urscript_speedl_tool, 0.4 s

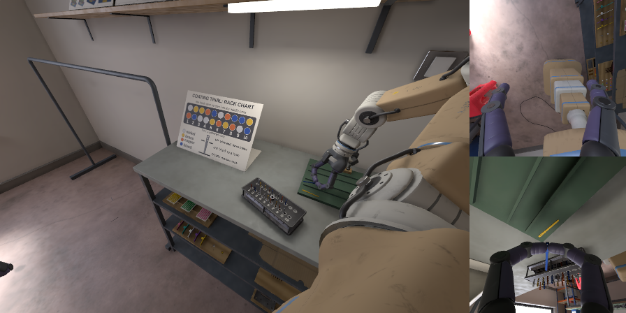R 294 453 446, -30 95 -2, 10 1 -99, 0, tips 0 -9 129, 0 8 130. L -392 276 51, 0 100 0, 71 0 71, 126, tips 0 75 146, 0 -74 147. Base. Head -45 36. Camera 1334, 0 59 81, 100 0 0

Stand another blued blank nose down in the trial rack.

speedl(in_tool([-0.108, 0.094, -0.010, -0.26, -0.58, 1.79]), a=5) # right
rq_move(255) # right
set_thumb([0.000, 0.000, 0.000]) # right
set_index([0.000, 0.000, 0.000]) # right
speedl(in_tool([0.000, 0.000, 0.000, 0.00, 0.00, 0.00]), a=5) # left
rq_move(0) # left
set_thumb([0.000, 0.000, 0.000]) # left
set_index([0.000, 0.000, 0.000]) # left
set_base([0.000, 0.000, 0.000])
set_head([0.00, 0.00])
